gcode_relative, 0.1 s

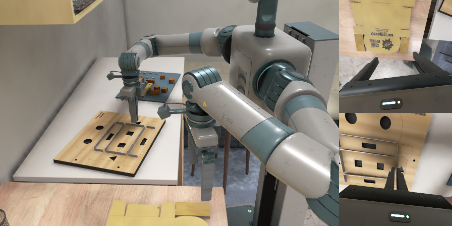R 495 -217 54, 0 0 -100, -44 -90 0, 8. L 355 365 207, 0 0 -100, 0 -100 0, 128. Base. Camera 516 980 761, -12 -86 -50, -99 16 -3

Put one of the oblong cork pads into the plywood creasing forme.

T1 G91 G1 X-4.3 Y-16.9 Z5.7 A0.0 B0.1 C-3.4 S46.5
